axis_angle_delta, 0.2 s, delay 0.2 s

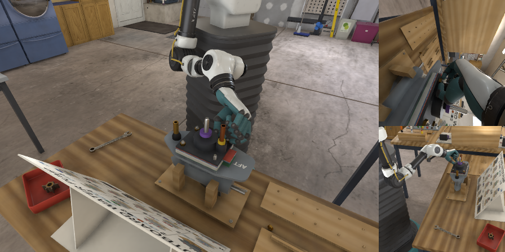R 468 -355 198, 36 -63 -69, 87 49 0, 3, tips 18 34 106, 18 59 108, 6 43 74, -10 40 66, -22 40 59. Base. Camera 781 -631 562, -70 38 -61, 47 88 1

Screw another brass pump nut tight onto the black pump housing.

position: -0.5 -0.1 -0.1; rotation: 0.01 0.01 -1.00 37.0; gripper: 0.0; thumb: 0.1 1.2 -0.7; index: 0.2 -1.3 -0.8; middle: 0.0 0.0 -0.5; ring: 0.0 0.0 -0.5; little: 0.1 0.1 -0.4
base: 0.0 0.0 0.0
